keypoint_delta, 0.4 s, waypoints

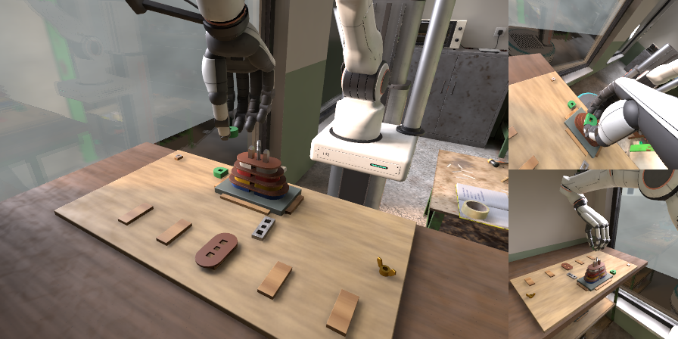R -48 199 555, -2 100 -1, 21 2 98, 25, tips 21 45 176, 30 92 178, 6 91 177, -18 86 173, -39 89 155. Base. Camera 380, 1 47 88, 100 -1 0

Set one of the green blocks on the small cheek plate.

R574510511500500523513499486t501514497i499489497m500496499r500500500l500500500 B500500500
